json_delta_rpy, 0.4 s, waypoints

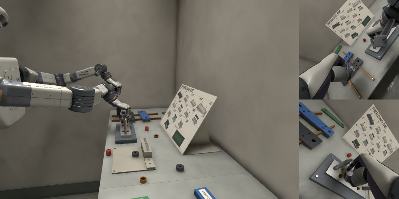R 611 133 846, 4 -12 -99, 99 -14 6, 4, tips 15 33 124, 16 60 126, 6 43 74, -10 40 66, -21 39 60. L 593 358 944, 0 0 -100, -88 47 0, 0, tips 35 -65 102, 21 -42 64, 6 -41 64, -10 -38 59, -22 -38 55. Base. Camera 431 -903 1209, 30 93 -22, 95 -31 0

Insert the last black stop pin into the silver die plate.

{"right": {"position": {"x": 0.4, "y": 0.3, "z": -9.2}, "rotation": {"roll": 0.1, "pitch": 0.0, "yaw": 0.0}, "thumb": {"thumb_x": 0.2, "thumb_y": -0.5, "thumb_z": 0.0}, "index": {"index_x": 0.0, "index_y": -0.1, "index_z": 0.0}, "middle": {"middle_x": 0.0, "middle_y": 0.0, "middle_z": 0.1}, "ring": {"ring_x": -0.1, "ring_y": 0.1, "ring_z": 0.2}, "little": {"little_x": 0.3, "little_y": -0.1, "little_z": -0.1}}, "left": {"position": {"x": 0.0, "y": -0.1, "z": 0.1}, "thumb": {"thumb_x": -0.7, "thumb_y": -1.1, "thumb_z": 0.5}, "index": {"index_x": 0.0, "index_y": 0.0, "index_z": 0.1}, "middle": {"middle_x": 0.0, "middle_y": 0.1, "middle_z": -0.1}, "ring": {"ring_x": 0.0, "ring_y": -0.1, "ring_z": -0.2}, "little": {"little_x": 0.4, "little_y": 0.0, "little_z": 0.7}}, "base": {"forward": 0.0, "left": 0.1, "turn_left": 0.0}}
